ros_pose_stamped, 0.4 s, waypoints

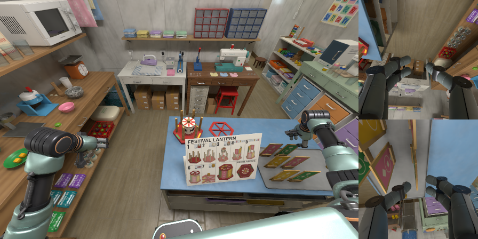R 433 -749 187, 3 -35 -94, 99 -15 9, 26, tips 0 -22 145, 12 21 147, -12 21 147. L 483 303 316, 49 0 -87, 0 100 0, 26, tips 0 22 145, 12 -21 147, -12 -20 146. Base. Camera 132 -13 804, 68 -10 -73, -15 -99 0
right_pose: {position: {x: 0.4328, y: -0.7494, z: 0.1875}, orientation: {x: 0.750, y: 0.637, z: -0.103, w: 0.145}}
right_gripper: {position: 0.0258}
right_thumb: {thumb_x: 0.0000, thumb_y: -0.0216, thumb_z: 0.1452}
right_index: {index_x: 0.0115, index_y: 0.0213, index_z: 0.1467}
right_middle: {middle_x: -0.0115, middle_y: 0.0212, middle_z: 0.1467}
left_pose: {position: {x: 0.4830, y: 0.3033, z: 0.3156}, orientation: {x: -0.001, y: 0.967, z: 0.001, w: 0.256}}
left_gripper: {position: 0.0259}
left_thumb: {thumb_x: 0.0000, thumb_y: 0.0223, thumb_z: 0.1451}
left_index: {index_x: 0.0115, index_y: -0.0209, index_z: 0.1468}
left_middle: {middle_x: -0.0115, middle_y: -0.0205, middle_z: 0.1464}
base: {forward: 0.0000, left: 0.0000, turn_left: 0.000}

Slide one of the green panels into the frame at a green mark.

right_pose: {position: {x: 0.4328, y: -0.7494, z: 0.1835}, orientation: {x: 0.750, y: 0.637, z: -0.103, w: 0.145}}
right_gripper: {position: 0.0240}
right_thumb: {thumb_x: 0.0000, thumb_y: -0.0197, thumb_z: 0.1452}
right_index: {index_x: 0.0115, index_y: 0.0188, index_z: 0.1467}
right_middle: {middle_x: -0.0115, middle_y: 0.0186, middle_z: 0.1467}
left_pose: {position: {x: 0.4828, y: 0.3040, z: 0.3156}, orientation: {x: -0.001, y: 0.967, z: 0.000, w: 0.256}}
left_thumb: {thumb_x: 0.0000, thumb_y: 0.0224, thumb_z: 0.1450}
left_index: {index_x: 0.0115, index_y: -0.0215, index_z: 0.1463}
left_middle: {middle_x: -0.0115, middle_y: -0.0206, middle_z: 0.1463}
base: {forward: 0.0000, left: -0.0003, turn_left: 0.000}
